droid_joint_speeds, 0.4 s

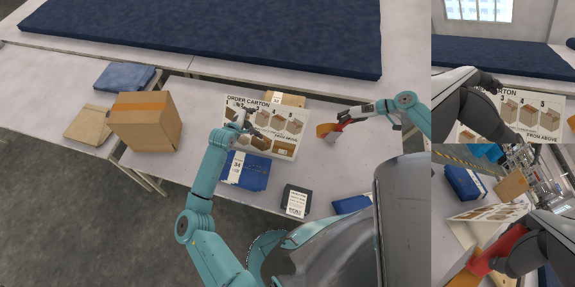R joints 1 57 7 81 101 -64 -83, 424 -468 1004, 28 6 -96, 53 82 20, 17, tips 16 31 125, 22 62 125, 4 63 125. L joints 55 17 -52 86 59 -50 46, 536 -64 1145, -15 -69 -71, -95 29 -8, 96, tips 15 12 123, 21 -106 124, 4 -106 125. Torso joints 458. Base. Camera 141 225 1850, 48 -13 -87, -44 -89 -11

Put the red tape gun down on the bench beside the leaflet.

[-0.71, -0.09, 0.31, 0.53, -0.06, 0.29, -0.09, 0.99, 0.000, 0.000, 0.000, 0.000, 0.000, 0.000, 0.000, 0.000, 0.000, 0.00, -0.01, 0.00, -0.02, 0.00, 0.01, -0.01, 0.00, 0.000, 0.000, 0.000, 0.000, 0.000, 0.000, 0.000, 0.000, 0.000, 0.003, 0.000, 0.000, 0.000]
